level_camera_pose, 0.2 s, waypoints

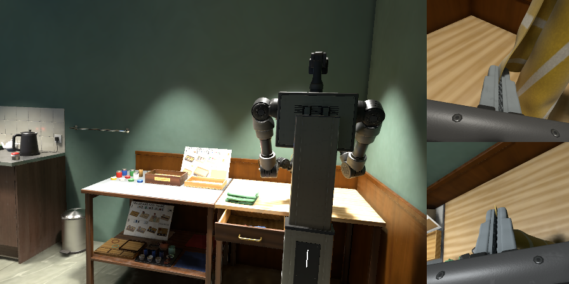R 728 182 1968, 0 59 81, 92 32 -23, 2. L 660 422 2003, 89 34 31, 28 12 -95, 2. Base. Camera 1423, 0 12 99, 100 -3 0
R682546742500559581592532477002 L665606751589534531528512405002 B500500500

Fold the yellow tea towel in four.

R683546744501560580585541468003 L660603754587534536530522407000
